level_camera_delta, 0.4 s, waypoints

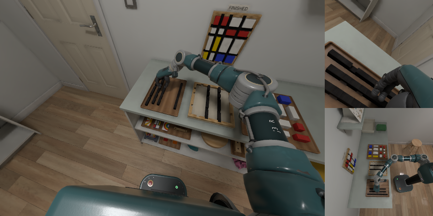R 1 488 522, 0 100 -1, -96 1 29, 19, tips 15 30 124, 24 64 126, 6 63 125, -10 40 66, -21 39 60. Base. Camera 555, 0 81 58, 100 0 0

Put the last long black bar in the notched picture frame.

R438513519501499500499t500500500i500500500m500500500r500500500l500500500 B500500500
